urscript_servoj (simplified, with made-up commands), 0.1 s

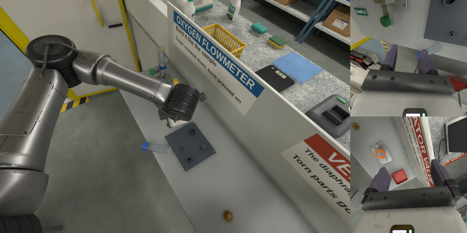R joints 62 111 -30 141 -72 78 -13, 290 -402 367, 46 6 -88, 71 -63 33, 94. L joints 92 39 -100 121 -107 101 41, 460 196 156, 18 36 -92, -61 -69 -39, 50. Torso joints 359. Base. Head 30 59. Camera 219 34 633, 44 26 -86, 50 -87 0
right: servoj([1.0817, 1.9345, -0.5314, 2.4653, -1.2578, 1.3613, -0.2263])
right: rq_move(0)
left: servoj([1.6071, 0.6852, -1.7449, 2.1056, -1.8654, 1.7632, 0.7131])
left: rq_move(120)
set_torso([0.359])
set_base([0.000, 0.000, 0.0000])
set_head([0.5251, 1.0307])

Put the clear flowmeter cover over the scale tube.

right: servoj([1.0835, 1.9347, -0.5333, 2.4650, -1.2580, 1.3611, -0.2271])
left: servoj([1.6338, 0.5838, -1.8871, 2.0835, -1.7209, 1.7531, 0.5991])
